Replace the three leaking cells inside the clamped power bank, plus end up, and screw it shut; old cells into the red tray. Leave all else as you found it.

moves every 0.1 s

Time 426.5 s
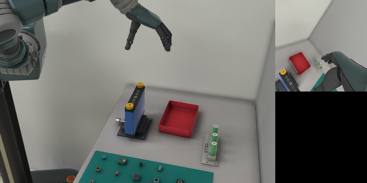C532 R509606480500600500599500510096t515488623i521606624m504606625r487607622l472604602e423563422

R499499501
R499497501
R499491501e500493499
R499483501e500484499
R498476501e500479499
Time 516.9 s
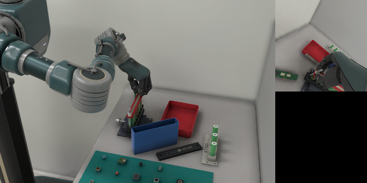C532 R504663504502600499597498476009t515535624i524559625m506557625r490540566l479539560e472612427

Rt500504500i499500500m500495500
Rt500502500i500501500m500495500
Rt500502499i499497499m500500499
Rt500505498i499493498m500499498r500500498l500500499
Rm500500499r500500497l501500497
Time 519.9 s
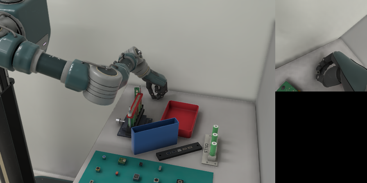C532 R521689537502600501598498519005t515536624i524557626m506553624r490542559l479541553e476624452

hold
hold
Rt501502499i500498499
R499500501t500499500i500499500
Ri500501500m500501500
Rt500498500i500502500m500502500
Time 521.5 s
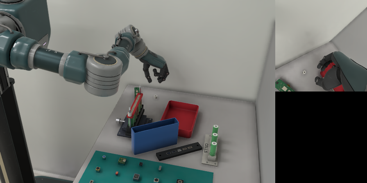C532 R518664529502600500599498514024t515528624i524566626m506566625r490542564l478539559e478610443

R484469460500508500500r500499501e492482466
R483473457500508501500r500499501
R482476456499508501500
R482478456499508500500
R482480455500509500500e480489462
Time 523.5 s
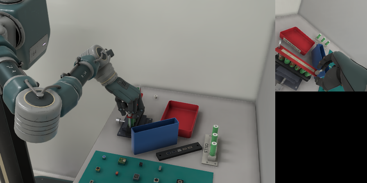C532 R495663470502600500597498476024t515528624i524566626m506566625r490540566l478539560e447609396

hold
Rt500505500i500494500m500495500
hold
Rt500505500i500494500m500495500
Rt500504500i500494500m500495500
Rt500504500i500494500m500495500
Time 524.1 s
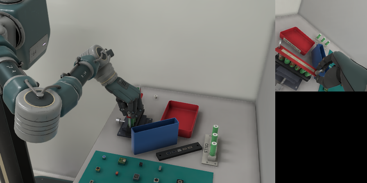C532 R495663470502600500597498476012t515533624i524559626m506560625r490540566l478539560e447609396

Rt500504500i500493500m500495500
Rt500505500i499498499m500495500
Rt500500499m500495500
Rt501503499i499494498m500499499
Rt501507498i499491498m500499498r500500498l501501498
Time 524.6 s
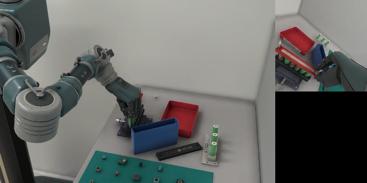C532 R495663470502600500597498476005t515535624i524557626m506552625r490540566l478539560e447609396

Rt501510498i498490498m500499498r500500497
Rl501501497
Rr500500497
Rt503507498r500500497l500500498
R499496502l500500498
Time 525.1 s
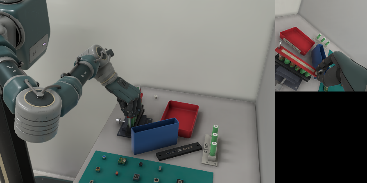C532 R495663470502600500597498476002t513537624i524556627m506552623r490541562l479540556e447609396

R499489502r500500497l500500498
R499478501
R498466501r500501497l500501498
R499456503e503475499
R501450506e507471504
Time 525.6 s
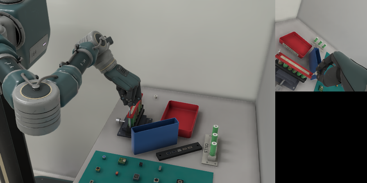C532 R495649470502600500597498476002t513537624i524556627m506552623r491541558l479541553e448602396

R507461517t504507497i498490496r499501498l500501498e517478512
R514485533
R520505544500500501500
R522514547
R521517547e532508543
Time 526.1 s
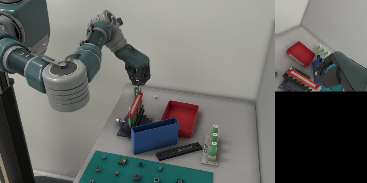C532 R504642487501600499597499476002t513536624i525554626m506552623r490542556l478542551e464598411

R520517547e528509544
R520518546e524509544
R519521545
R518528542
R516534537t505509498i497492497r500501500
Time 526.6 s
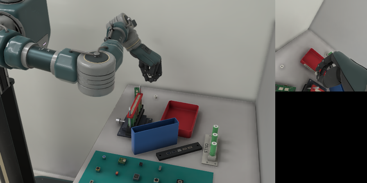C532 R515653511501600499597499476002t513536624i525554626m506552623r490542556l478542551e476604435

R512541528
R507547517e501524518
R503551508e498524510
R501550503e496525506
R499543501e495523504
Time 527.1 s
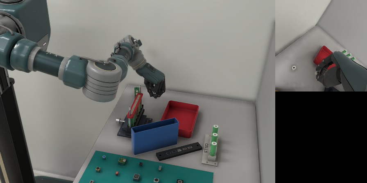C532 R519678519501600499597498476003t514536624i524555627m506552623r490543556l478542551e477617445

R499532500e496516503
R499521500500501500500
R499513500
R499507501
hold
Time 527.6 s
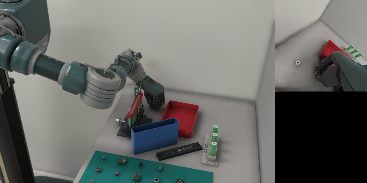C532 R519689519501600499597498475003t514536624i524555626m506552623r490543556l478542551e475623446

Rt504507498
Rt504506498i498492497
Rt503504499i499493498m500502501r500500502l501499501
Rt501502500i499497499m500501501r500500501l500500501
R500500501t500501500i500501500m500499500r500500499l500501500
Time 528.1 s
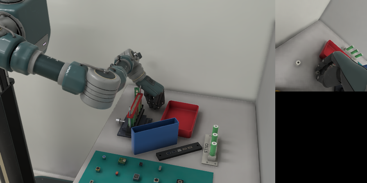C532 R518689519501600499597498475004t514535624i525555627m506553624r490543557l478541552e475623446

Rt500500499m500500499r500500499l500501499
Rt500500499i500502500m500501499
R499500500t500498500i500502500m500503500
Rt500498500i500503500m500504500
R499496500t501492500i500513499m500510501r500498502l500499501
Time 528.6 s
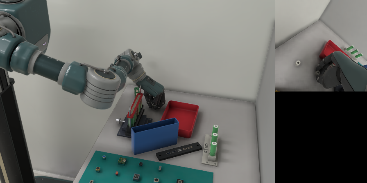C532 R519689519501600499597498475008t514533624i524558626m506554623r490543556l478542551e475623446

R499490500t501487500i500517498m500516501r500498506l501497503
R499478501i499514499m500515502l501497504
R499467501t500494500i499506500l501499505
R499457499i499500500r500500502l500500504e505476494
R498451498r500500502l500500503e505471492
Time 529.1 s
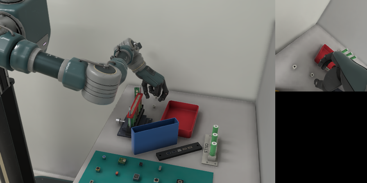C532 R518676519502600499597498475037t515521624i523574625m506572625r490540562l479539557e477616444

R496448495i500499500r500500502
R493449491r500500502l500500502
R488456482r500500502
R481466471e492482469
R476476462e486484458
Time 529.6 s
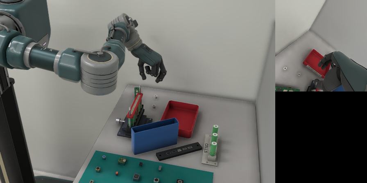C532 R513652510502600499597498475037t515521624i523573625m506572625r490540565l478539560e476604434

R474483458500500500500
R474489458
R475497460
R480512470
R489532486e487515483
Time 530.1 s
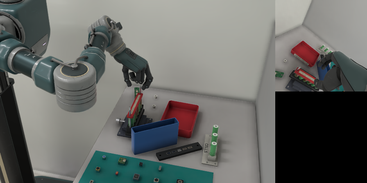C532 R501649489502600500597498475037t515521624i523573625m506572625r490540566l478539560e465602413

R497540497
R500536501
R499526501
R499517501
R499509501
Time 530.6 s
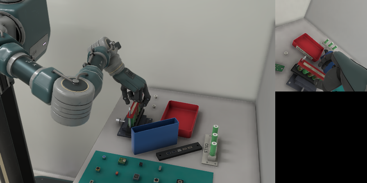C532 R500665488501600500597499475037t515521624i523573625m506572625r490540566l478539560e463611412

hold
hold
hold
Rt500505500i500495500m500494500
Rt500511500i500489500m500489500
Rt500511500i500489500
